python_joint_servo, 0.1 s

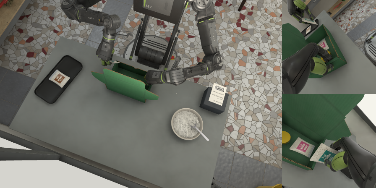R joints 76 41 -63 122 53 -102 72, 464 -138 141, 0 1 -100, 100 -6 0, 8, tips 13 32 123, 23 53 124, 4 57 125, -10 43 56, -22 42 51. L joints 56 35 -43 97 89 -89 -41, 462 110 78, 0 -1 -100, 1 100 -1, 4, tips 15 -36 124, 23 -55 126, 6 -56 125, -10 -43 56, -22 -42 51. Torso joints 330. Base. Camera 893 154 1134, -30 -7 -95, -34 94 4
right.servo_j([1.329, 0.714, -1.106, 2.137, 0.924, -1.774, 1.262])
right.gripper.move(0.008)
right.move_thumb(0.013, 0.032, 0.123)
right.move_index(0.023, 0.053, 0.124)
right.move_middle(0.004, 0.057, 0.125)
right.move_ring(-0.010, 0.043, 0.056)
right.move_little(-0.022, 0.042, 0.051)
left.servo_j([0.979, 0.603, -0.743, 1.690, 1.550, -1.551, -0.708])
left.gripper.move(0.004)
left.move_thumb(0.015, -0.036, 0.124)
left.move_index(0.023, -0.055, 0.126)
left.move_middle(0.006, -0.056, 0.125)
left.move_ring(-0.010, -0.043, 0.056)
left.move_little(-0.022, -0.042, 0.051)
torso.move(0.330)
base.move(0.000, 0.000, 0.000)

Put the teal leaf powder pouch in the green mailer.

right.servo_j([1.342, 0.541, -1.157, 2.017, 0.860, -1.780, 1.278])
right.gripper.move(0.000)
right.move_thumb(0.017, 0.052, 0.116)
right.move_index(0.022, 0.048, 0.122)
right.move_middle(0.005, 0.041, 0.116)
right.move_little(-0.021, 0.041, 0.052)
left.servo_j([0.978, 0.604, -0.743, 1.692, 1.549, -1.551, -0.708])
left.gripper.move(0.000)
left.move_thumb(0.018, -0.060, 0.115)
left.move_index(0.021, -0.043, 0.121)
left.move_middle(0.005, -0.046, 0.119)
